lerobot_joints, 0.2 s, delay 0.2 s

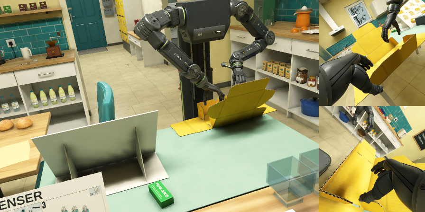R joints 94 41 -144 111 46 -4 17, 402 -126 105, 10 0 -100, 15 99 1, 68, tips 13 -1 104, 17 79 105, 3 80 105, -11 80 102, -23 79 90. L joints -12 51 -62 133 -44 -50 86, 266 84 102, 26 -28 -92, -93 20 -32, 57, tips 12 -5 104, 18 -74 105, 3 -74 105, -10 -75 102, -23 -76 91. Torso joints 803. Base. Camera 1531 -678 636, -90 21 -39, 28 95 -11
{"right_j1.pos": 93.8, "right_j2.pos": 41.2, "right_j3.pos": -143.7, "right_j4.pos": 110.5, "right_j5.pos": 46.4, "right_j6.pos": -3.9, "right_j7.pos": 16.5, "right_grip.pos": 85, "right_thumb_x.pos": 12.9, "right_thumb_y.pos": -1.3, "right_thumb_z.pos": 104.2, "right_index_x.pos": 17.4, "right_index_y.pos": 79.2, "right_index_z.pos": 105.0, "right_middle_x.pos": 3.4, "right_middle_y.pos": 79.8, "right_middle_z.pos": 105.1, "right_ring_x.pos": -10.8, "right_ring_y.pos": 79.7, "right_ring_z.pos": 102.3, "right_little_x.pos": -23.1, "right_little_y.pos": 79.0, "right_little_z.pos": 90.2, "left_j1.pos": -12.3, "left_j2.pos": 50.9, "left_j3.pos": -62.4, "left_j4.pos": 133.1, "left_j5.pos": -44.0, "left_j6.pos": -50.2, "left_j7.pos": 85.6, "left_grip.pos": 70, "left_thumb_x.pos": 12.2, "left_thumb_y.pos": -4.9, "left_thumb_z.pos": 104.4, "left_index_x.pos": 17.8, "left_index_y.pos": -74.2, "left_index_z.pos": 105.0, "left_middle_x.pos": 3.3, "left_middle_y.pos": -74.3, "left_middle_z.pos": 105.2, "left_ring_x.pos": -10.4, "left_ring_y.pos": -74.7, "left_ring_z.pos": 102.5, "left_little_x.pos": -23.1, "left_little_y.pos": -75.8, "left_little_z.pos": 91.4, "t1.pos": 802.5, "forward.pos": 0.0, "left.pos": 0.0, "turn_left.pos": 0.0}

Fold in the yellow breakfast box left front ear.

{"right_j1.pos": 75.6, "right_j2.pos": 34.3, "right_j3.pos": -135.5, "right_j4.pos": 94.0, "right_j5.pos": 42.6, "right_j6.pos": -1.9, "right_j7.pos": 14.5, "right_grip.pos": 85, "right_thumb_x.pos": 12.9, "right_thumb_y.pos": -1.4, "right_thumb_z.pos": 104.1, "right_index_x.pos": 17.4, "right_index_y.pos": 79.3, "right_index_z.pos": 105.0, "right_middle_x.pos": 3.5, "right_middle_y.pos": 79.9, "right_middle_z.pos": 105.1, "right_ring_x.pos": -10.8, "right_ring_y.pos": 79.8, "right_ring_z.pos": 102.3, "right_little_x.pos": -23.4, "right_little_y.pos": 80.8, "right_little_z.pos": 90.0, "left_j1.pos": -21.2, "left_j2.pos": 44.1, "left_j3.pos": -59.6, "left_j4.pos": 119.3, "left_j5.pos": -65.9, "left_j6.pos": -48.3, "left_j7.pos": 105.5, "left_grip.pos": 70, "left_thumb_x.pos": 12.3, "left_thumb_y.pos": -5.0, "left_thumb_z.pos": 104.3, "left_index_x.pos": 17.8, "left_index_y.pos": -74.3, "left_index_z.pos": 105.0, "left_middle_x.pos": 3.2, "left_middle_y.pos": -74.8, "left_middle_z.pos": 104.9, "left_ring_x.pos": -10.4, "left_ring_y.pos": -74.6, "left_ring_z.pos": 102.5, "left_little_x.pos": -23.1, "left_little_y.pos": -75.9, "left_little_z.pos": 91.8, "t1.pos": 802.6, "forward.pos": 0.0, "left.pos": 0.1, "turn_left.pos": 0.0}
